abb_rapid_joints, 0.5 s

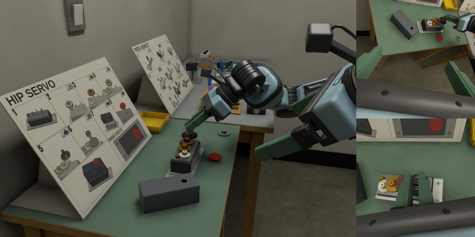R joints 82 37 -43 116 -146 85 41, 615 -186 102, 72 14 -68, 19 -98 0, 11. L joints 100 54 -29 139 -94 87 53, 432 164 266, 53 -54 -65, -50 -82 27, 110. Torso joints 330. Base. Camera 520 582 447, 15 -91 -38, -99 -17 0
T_ROB_R: MoveAbsJ [82.5,37.2,-42.9,116.2,-146.0,85.1,41.2], vmax, fine, tool0;
T_ROB_R: g_MoveTo 10.5;
T_ROB_L: MoveAbsJ [99.9,53.6,-29.3,138.8,-94.5,86.6,52.8], vmax, fine, tool0;
T_ROB_L: g_MoveTo 110.0;
Set_torso [329.5];
Set_base [0.0,0.0,0.0];

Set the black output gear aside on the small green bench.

T_ROB_R: MoveAbsJ [84.0,38.3,-41.3,116.9,-143.8,87.2,41.0], vmax, fine, tool0;
T_ROB_R: g_MoveTo 0.0;
T_ROB_L: MoveAbsJ [100.0,53.6,-29.3,138.9,-94.5,86.6,52.9], vmax, fine, tool0;
